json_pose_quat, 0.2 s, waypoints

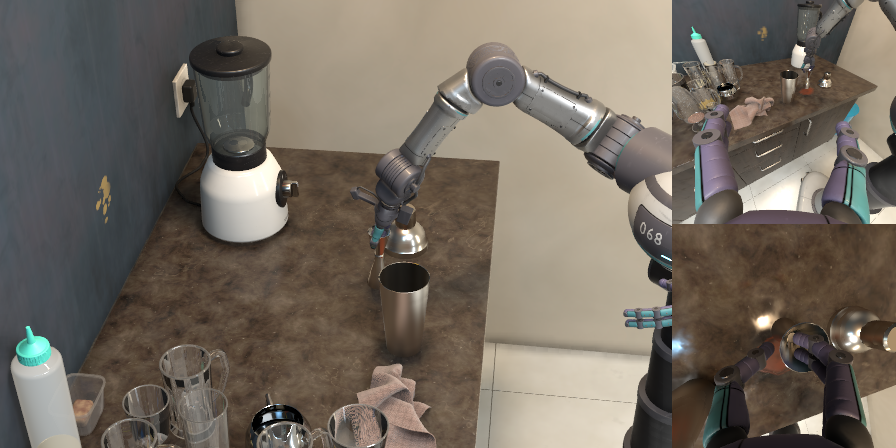R 319 -438 109, 3 -34 -94, -81 -56 17, 15, tips 0 -14 96, 8 13 97, -8 13 97. L 291 122 312, 26 -92 -30, -96 -26 -4, 83, tips 0 50 96, 8 -49 97, -8 -49 97. Camera 1277 838 1249, -46 -68 -57, -81 58 -3
{"right": {"position": [0.319, -0.438, 0.109], "rotation": [0.145, 0.878, -0.447, 0.093], "gripper": 0.015, "thumb": [0.000, -0.014, 0.096], "index": [0.008, 0.013, 0.097], "middle": [-0.008, 0.013, 0.097]}, "left": {"position": [0.291, 0.122, 0.312], "rotation": [0.346, 0.631, -0.499, 0.482], "gripper": 0.083, "thumb": [0.000, 0.050, 0.096], "index": [0.008, -0.049, 0.097], "middle": [-0.008, -0.049, 0.097]}}

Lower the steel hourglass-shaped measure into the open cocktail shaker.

{"right": {"position": [0.319, -0.438, 0.106], "rotation": [0.143, 0.878, -0.446, 0.093], "gripper": 0.004, "thumb": [0.000, -0.008, 0.096], "index": [0.008, 0.008, 0.097], "middle": [-0.008, 0.008, 0.097]}}
